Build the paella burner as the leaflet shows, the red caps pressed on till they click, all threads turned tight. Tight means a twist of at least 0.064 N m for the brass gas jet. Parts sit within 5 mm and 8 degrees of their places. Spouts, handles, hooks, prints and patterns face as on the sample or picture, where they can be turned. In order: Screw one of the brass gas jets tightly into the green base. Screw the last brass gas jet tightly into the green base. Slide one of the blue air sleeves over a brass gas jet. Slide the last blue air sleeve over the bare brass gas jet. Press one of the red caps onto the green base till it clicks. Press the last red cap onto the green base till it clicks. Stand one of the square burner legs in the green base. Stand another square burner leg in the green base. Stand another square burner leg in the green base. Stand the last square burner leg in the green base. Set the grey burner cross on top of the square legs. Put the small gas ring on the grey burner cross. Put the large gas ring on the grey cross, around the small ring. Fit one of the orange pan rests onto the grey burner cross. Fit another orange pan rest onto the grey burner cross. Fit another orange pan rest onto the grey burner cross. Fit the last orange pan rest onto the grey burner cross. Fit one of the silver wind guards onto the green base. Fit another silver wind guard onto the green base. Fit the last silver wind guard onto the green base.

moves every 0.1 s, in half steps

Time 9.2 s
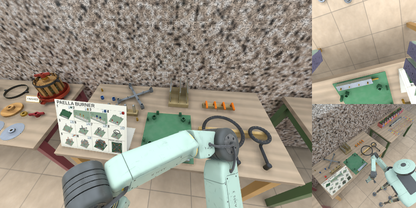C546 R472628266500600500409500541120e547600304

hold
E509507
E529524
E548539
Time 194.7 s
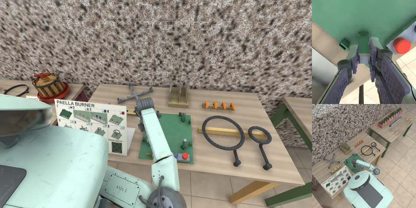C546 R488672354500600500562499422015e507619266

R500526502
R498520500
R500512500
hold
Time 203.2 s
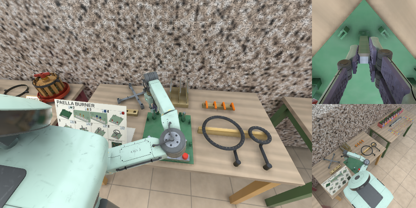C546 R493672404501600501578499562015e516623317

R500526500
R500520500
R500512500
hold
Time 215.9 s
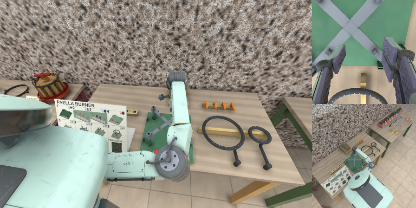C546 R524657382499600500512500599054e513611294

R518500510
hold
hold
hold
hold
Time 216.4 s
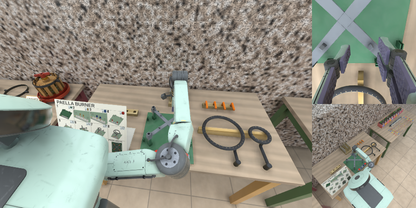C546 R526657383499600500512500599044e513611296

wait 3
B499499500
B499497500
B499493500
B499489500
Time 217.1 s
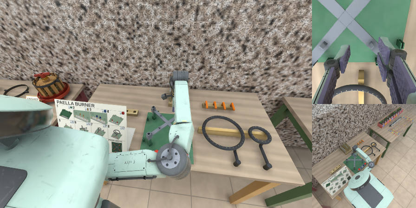C546 R527656383500600500512500599044e514611295

B498486500
B497483500
B497480500
B497476500
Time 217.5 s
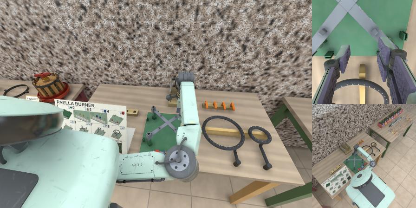C546 R533657381500600500512500599044e521611293

B497473500
R502502500 B496471500
B495467500
B495465500
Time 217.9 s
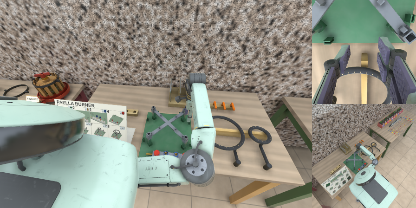C546 R544657378500600500512500599044e533611290

B495463500
B495461500
B494459500
B494458500
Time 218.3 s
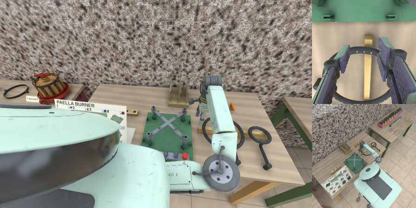C546 R560657374500600500512500599044e549611285

B494456500
B494455500
B494454500
B493453500
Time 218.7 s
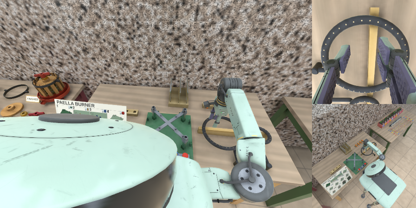C546 R580657368499600500512500599044e567611280

B493453500
B494455500
B494455500
B494455500
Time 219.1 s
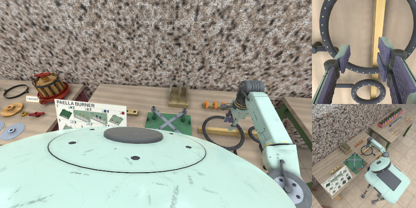C546 R599657362500600500512500599044e587611274

B494456500
B494457500
B494460500
B495461500
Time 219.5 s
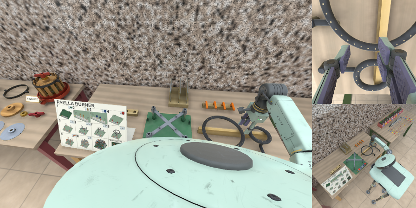C546 R617657357499600500512500599044e604611269

B495463500
B495464500
B495468500
B496470500
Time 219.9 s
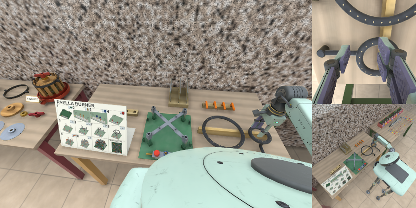C546 R631657353499600500512500599044e619611265

B496473500
B497476500
B497479500
B498483500
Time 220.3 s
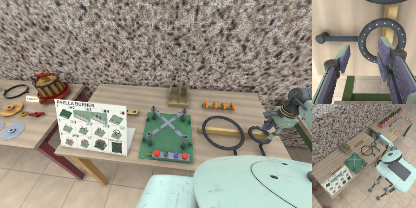C546 R642657350499600500512500599044e629611262

B498486500
B499489500
B499493500
hold
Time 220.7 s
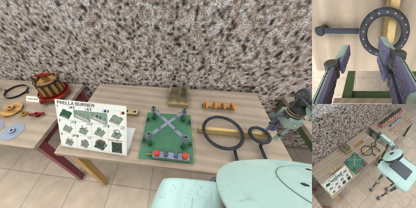C546 R647657348499600500512500599044e634611261

hold
R498514500
R498530502
R496534503
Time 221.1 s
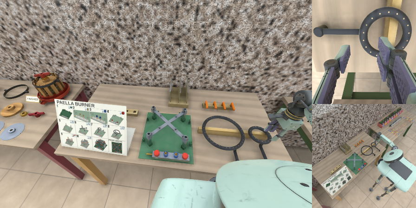C546 R647659348500600500512500599044e634613260

R496526503
R498516500
R500506500
hold
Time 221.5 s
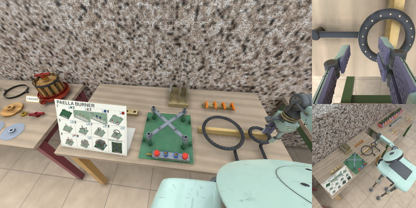C546 R646664349499600500512500599044e635614260

hold
hold
hold
R500500502
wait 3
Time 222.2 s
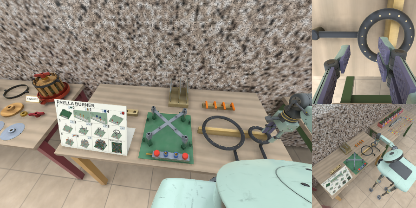C546 R646664349499600500512500599044e635614260

R500516498500500498500
R500536498
R500556498
R500564500
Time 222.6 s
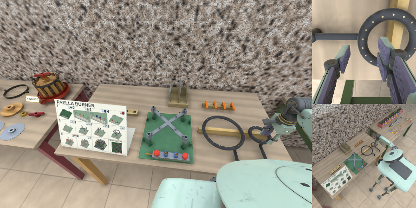C546 R646670349500600500512500599044e635617260

R498552500
R498530500500500500460
R500514500500500500460
R500508500500500500460
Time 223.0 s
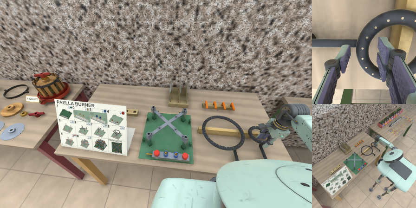C546 R646678349500600500512500599040e636621259

R500504500502500500460
hold
hold
hold
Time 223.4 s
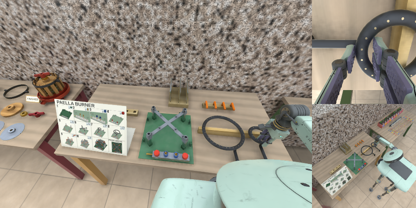C546 R646679349500600500512500599027e636621259

hold
hold
R500484500
R498466500
R480444503
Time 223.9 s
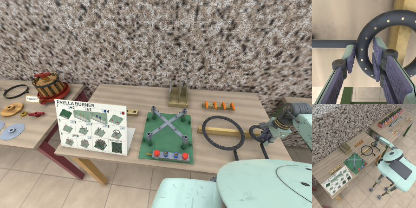C546 R646674349500600500512500599027e636620259

R460430504
R440422507
R428426508
R419428510
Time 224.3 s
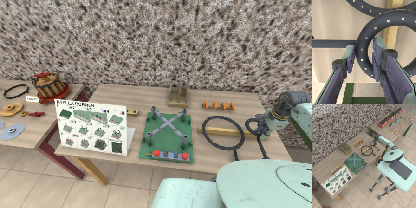C546 R632659350501600500512500599027e634611260

R415434510498500500500
R409444511
R403456512e494482531
R397470513e502500538
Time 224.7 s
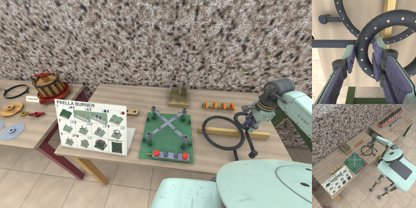C546 R612648353501600500512500599027e632604266

R395482513
R395492513
R391496514
R391498514
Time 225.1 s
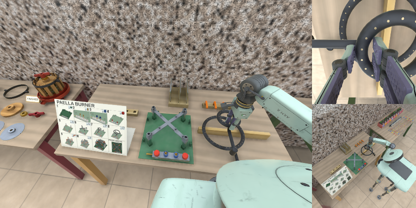C546 R590646356501600499512501599027e630601275

R391498514500498502500e492502568
R393498512e491506574
R395500513e485508581
R391498514e478506586
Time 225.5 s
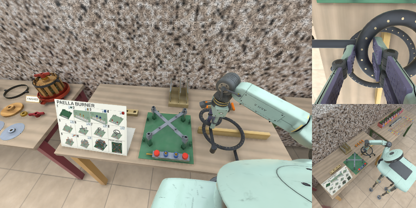C546 R570646358501600499512501599027e627601291

R391500514e468500585
R395498513e465506590
R395498511e456500587
R393498514e448494584
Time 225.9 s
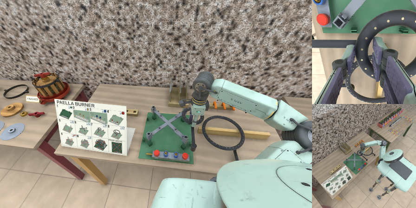C546 R544646361501600499512501599027e619601310

R391498514e440504590
R393498514e435506584
R395502511
R408512509e436500560
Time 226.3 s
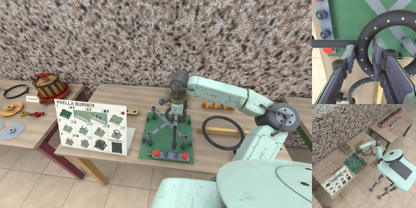C546 R521647364501600499511501599027e605600328

R430522508e453526555
R460530506e475536540
R486528502
R498518500
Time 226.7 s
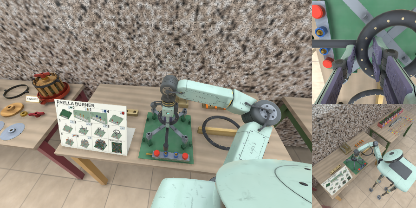C546 R514653365500600499511501599027e598605336

hold
hold
hold
R502508500
R502522500
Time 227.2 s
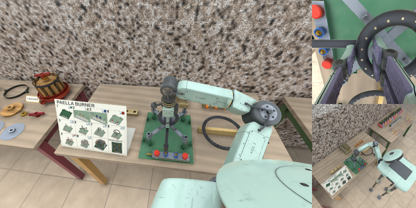C546 R514654365500600499511501599027e598606336

R500532502
R500532502500500502500
R500530500
R500524500
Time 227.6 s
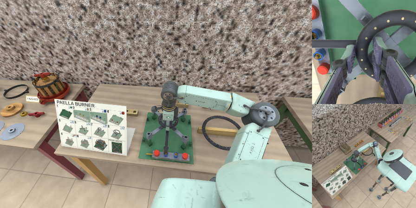C546 R514661365500600499511501599027e599610337

R500520500
R500518500
hold
R500502498
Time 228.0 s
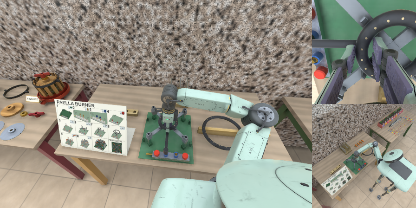C546 R514665365500600499511501599027e600611338

hold
hold
R500502500498500500510
hold
hold
